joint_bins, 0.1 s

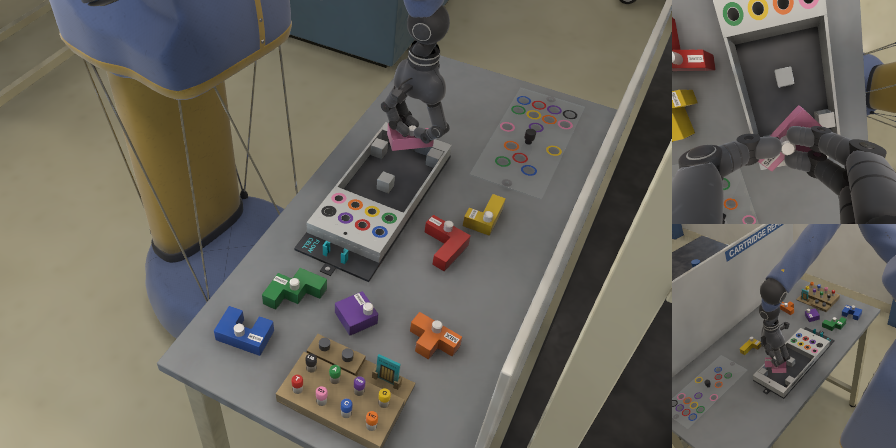R joints 119 9 -119 118 -56 15 19, 592 75 955, -1 -1 -100, -100 6 1, 4, tips 0 -14 157, 15 12 159, -15 12 159. Torso joints 673. Base. Camera 1200 -902 1916, -43 52 -74, 76 65 1

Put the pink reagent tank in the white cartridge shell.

130 131 123 127 131 130 97 0 128 128 128 128 128 128 128 128 128 129 128 128 128
